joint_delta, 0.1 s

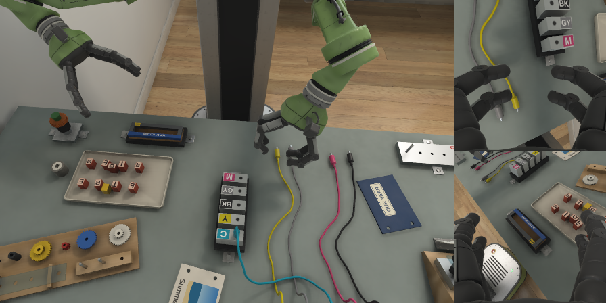R joints 64 -46 88 56 115 -147 66, 362 -333 151, 54 62 -57, 65 -74 -18, 126, tips 18 -74 147, 18 74 147, -18 74 147, -18 -74 147. L joints -8 -27 71 59 54 -98 112, 518 29 80, 27 -45 -85, -34 -87 35, 46, tips 19 31 131, 18 -31 130, -18 -31 130, -18 31 130. Torso joints 722. Base. Camera 859 -98 625, -55 3 -84, 7 100 -1

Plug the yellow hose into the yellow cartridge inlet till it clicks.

L453510534456428439646499i500499500m500499500r500501500 B500500500
